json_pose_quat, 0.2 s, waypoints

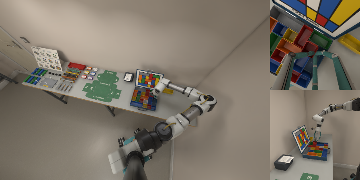R 405 -460 936, 20 -10 -98, -62 -78 -5, 0, tips 0 -8 198, 4 3 199, -4 3 199. Base. Head -25 60. Camera 35 -41 1979, 45 -21 -87, -43 -90 0
{"arm": {"position": [0.405, -0.460, 0.936], "rotation": [0.013, 0.937, -0.331, 0.110], "gripper": 0.000, "thumb": [0.000, -0.008, 0.198], "index": [0.004, 0.003, 0.199], "middle": [-0.004, 0.003, 0.199]}, "base": [0.000, 0.000, 0.000], "head": [-0.441, 1.053]}

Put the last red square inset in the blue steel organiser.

{"arm": {"position": [0.406, -0.460, 0.930], "rotation": [0.008, 0.938, -0.332, 0.101], "gripper": 0.014, "thumb": [0.000, 0.006, 0.193], "index": [-0.015, -0.009, 0.189], "middle": [0.014, -0.008, 0.189]}}
